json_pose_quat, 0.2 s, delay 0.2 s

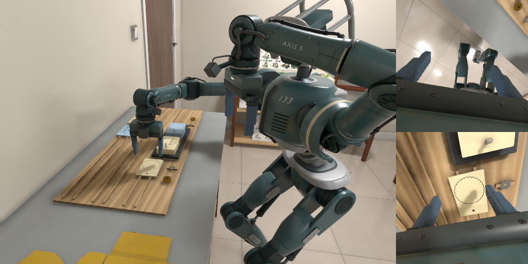R 561 -102 68, 0 0 -100, -92 38 0, 84. L 357 215 309, 0 0 -100, 0 -100 0, 110. Base. Camera 619 758 560, -25 -87 -43, -96 27 2
{"right": {"position": [0.561, -0.102, 0.068], "rotation": [0.000, -0.556, 0.831, -0.001], "gripper": 0.084}, "left": {"position": [0.357, 0.215, 0.309], "rotation": [0.000, -1.000, -0.001, 0.000], "gripper": 0.110}, "base": [0.000, 0.000, 0.000]}

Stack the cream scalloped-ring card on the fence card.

{"right": {"position": [0.558, -0.060, 0.059], "rotation": [0.002, -0.556, 0.831, 0.000]}}
